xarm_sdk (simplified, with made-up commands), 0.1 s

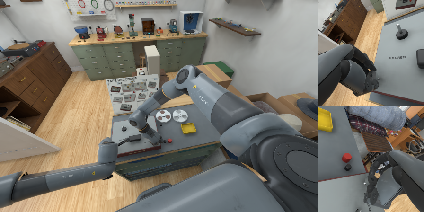R 398 -98 85, 0 0 -100, -80 -60 0, 9, tips 17 28 107, 25 63 109, 6 45 64, -13 42 57. L 437 159 101, 0 0 -100, -88 -48 0, 17, tips 16 -29 123, 25 -64 125, 6 -62 125, -13 -57 121. Base. Head -19 49. Camera 124 -26 754, 62 -22 -75, -33 -94 0
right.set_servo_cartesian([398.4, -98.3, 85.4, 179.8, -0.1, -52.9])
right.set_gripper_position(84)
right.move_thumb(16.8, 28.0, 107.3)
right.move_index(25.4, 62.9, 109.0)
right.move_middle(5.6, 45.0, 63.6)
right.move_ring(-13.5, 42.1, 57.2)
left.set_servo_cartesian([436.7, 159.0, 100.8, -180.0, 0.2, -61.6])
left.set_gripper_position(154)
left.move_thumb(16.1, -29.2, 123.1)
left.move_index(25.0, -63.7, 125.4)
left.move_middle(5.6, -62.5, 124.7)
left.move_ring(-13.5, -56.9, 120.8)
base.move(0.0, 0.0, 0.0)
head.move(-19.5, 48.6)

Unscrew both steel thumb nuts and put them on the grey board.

right.set_servo_cartesian([397.2, -102.0, 93.3, 179.8, -0.1, -55.4])
right.set_gripper_position(0)
right.move_thumb(18.8, 36.0, 104.4)
right.move_index(24.4, 52.9, 104.0)
right.move_middle(5.6, 45.0, 63.5)
right.move_ring(-13.3, 41.4, 57.9)
left.set_servo_cartesian([436.9, 155.9, 106.6, -180.0, 0.2, -62.1])
left.set_gripper_position(22)
left.move_thumb(19.1, -45.2, 119.1)
left.move_index(24.0, -51.7, 121.4)
left.move_middle(5.6, -58.4, 122.7)
left.move_ring(-12.9, -56.3, 120.5)
